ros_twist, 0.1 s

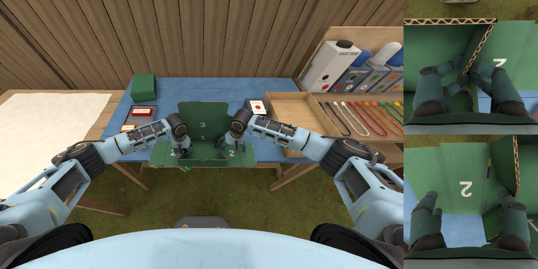R 473 -150 844, 5 -1 -100, 1 100 -1, 105, tips 19 -66 131, 19 56 135, -19 65 132, -19 -66 131. L 461 95 823, 0 -1 -100, 3 100 -1, 0, tips 18 -5 122, 19 -19 129, -19 -6 126, -19 7 125. Base. Head 0 54. Camera 123 0 1444, 58 0 -81, 0 -100 0

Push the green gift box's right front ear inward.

right_twist: {linear: {x: 0.058, y: 0.045, z: -0.006}, angular: {x: 0.00, y: 0.00, z: 0.00}}
right_gripper: {position: 0.112}
right_thumb: {thumb_x: 0.000, thumb_y: 0.000, thumb_z: 0.000}
right_index: {index_x: 0.000, index_y: 0.012, index_z: -0.009}
right_middle: {middle_x: 0.000, middle_y: 0.015, middle_z: -0.005}
right_ring: {ring_x: 0.000, ring_y: 0.000, ring_z: 0.000}
left_twist: {linear: {x: 0.000, y: 0.000, z: 0.000}, angular: {x: 0.00, y: 0.00, z: 0.00}}
left_gripper: {position: 0.000}
left_thumb: {thumb_x: 0.000, thumb_y: 0.000, thumb_z: 0.000}
left_index: {index_x: 0.000, index_y: 0.000, index_z: 0.000}
left_middle: {middle_x: 0.000, middle_y: 0.000, middle_z: 0.000}
left_ring: {ring_x: 0.000, ring_y: 0.000, ring_z: 0.000}
cmd_vel: {linear: {x: 0.000, y: 0.000}, angular: {z: 0.00}}
head: {pan: 0.00, tilt: 0.00}
